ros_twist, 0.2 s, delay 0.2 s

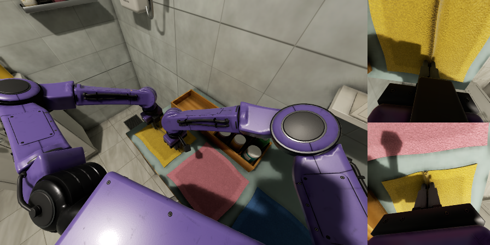R 360 164 817, 0 -1 -100, -91 42 0, 7. L 428 318 817, 0 0 -100, -91 41 0, 6. Base. Head 22 54. Camera 118 28 1391, 54 22 -81, 38 -93 0

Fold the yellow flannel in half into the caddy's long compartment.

right_twist: {linear: {x: 0.000, y: 0.000, z: 0.018}, angular: {x: 0.00, y: 0.00, z: 0.00}}
right_gripper: {position: 0.002}
left_twist: {linear: {x: 0.000, y: 0.000, z: 0.017}, angular: {x: 0.00, y: 0.00, z: 0.00}}
left_gripper: {position: 0.002}
cmd_vel: {linear: {x: 0.000, y: 0.000}, angular: {z: 0.00}}
head: {pan: 0.00, tilt: 0.00}
